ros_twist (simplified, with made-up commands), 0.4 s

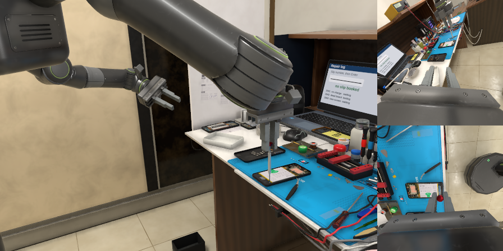R 360 -524 119, 0 0 -100, -72 69 0, 15. L 563 -173 170, -18 -91 -37, -77 37 -53, 30. Camera -392 -607 428, 88 35 -31, 35 -93 -7

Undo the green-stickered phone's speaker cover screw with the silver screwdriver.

right_twist: {linear: {x: 0.000, y: -0.007, z: 0.001}, angular: {x: 0.00, y: 0.00, z: 2.05}}
right_gripper: {position: 0.000}
left_twist: {linear: {x: 0.000, y: 0.000, z: 0.000}, angular: {x: 0.00, y: 0.00, z: 0.00}}
left_gripper: {position: 0.030}
